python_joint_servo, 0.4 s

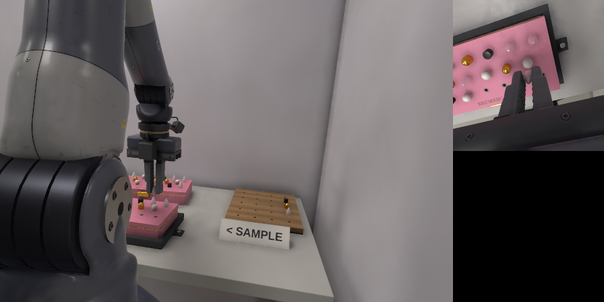R joints -33 17 111 -1 52 10, 336 177 966, 1 0 -100, 40 -92 1, 11. Torso joints 507. Base. Camera -51 -260 1174, 83 52 -19, 54 -84 6
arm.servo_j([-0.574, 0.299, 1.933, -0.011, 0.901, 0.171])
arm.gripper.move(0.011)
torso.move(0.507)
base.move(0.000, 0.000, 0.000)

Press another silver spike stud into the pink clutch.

arm.servo_j([-0.820, 0.309, 1.946, -0.004, 0.879, 0.413])
arm.gripper.move(0.000)
